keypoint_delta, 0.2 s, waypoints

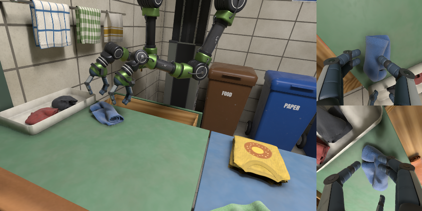R -299 365 887, -12 99 -10, 77 16 62, 40, tips 0 -29 145, 12 28 147, -12 28 146. L -161 377 813, -12 99 -10, -77 -16 -62, 40, tips 0 29 145, 12 -28 147, -12 -28 147. Base. Camera 1273, 4 43 90, 100 -8 0

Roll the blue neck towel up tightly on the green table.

R500500500504501503497499497t500500500i500500500m500500500 L499502499496499498503500504t500503500i500497500m500497500
